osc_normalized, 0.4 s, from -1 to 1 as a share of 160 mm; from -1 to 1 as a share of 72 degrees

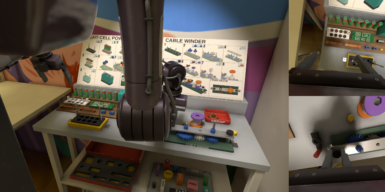R 355 -284 63, 0 0 -100, -15 -99 0, 22. L 409 218 184, 34 0 -94, 0 -100 0, 110. Base. Camera -238 -291 457, 89 16 -43, 19 -98 1

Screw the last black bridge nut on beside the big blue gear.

[0.000, 0.000, 0.000, 0.001, -0.001, -0.004, 0.33, 0.000, 0.000, 0.000, 0.000, 0.000, 0.000, -1.00, 0.000, 0.000, 0.000]
